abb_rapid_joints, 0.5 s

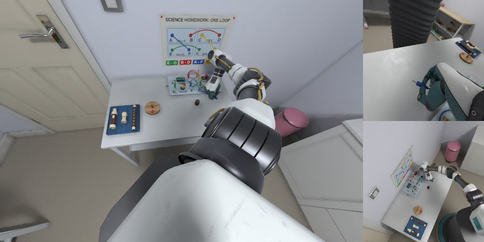R joints 4 70 56 98 -107 -109, 199 -624 48, -31 -3 -95, 11 99 -6, 0, tips 18 34 106, 19 54 109, 7 45 63, -10 43 56, -22 41 51. Torso joints 278. Base. Head -52 57. Camera 75 -62 639, 26 -43 -87, -78 -62 7
MoveAbsJ [4.4,70.2,56.1,97.6,-106.9,-108.7], vmax, fine, tool0;
g_MoveTo 0.4;
Set_thumb [18.3,34.1,106.5];
Set_index [18.7,54.3,108.6];
Set_middle [6.7,44.6,62.6];
Set_ring [-9.8,42.5,55.8];
Set_little [-21.8,41.3,51.2];
Set_torso [278.0];
Set_base [0.0,0.0,0.0];
Set_head [-51.9,56.8];

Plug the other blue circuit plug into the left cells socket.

MoveAbsJ [19.3,67.6,63.6,87.7,-95.7,-90.5], vmax, fine, tool0;
g_MoveTo 0.0;
Set_thumb [19.6,47.0,99.5];
Set_index [21.7,41.2,99.8];
Set_middle [6.7,44.1,62.9];
Set_ring [-10.7,42.3,55.8];
Set_little [-21.6,41.7,51.3];
Set_base [0.1,0.0,0.0];
Set_head [-51.7,56.8];
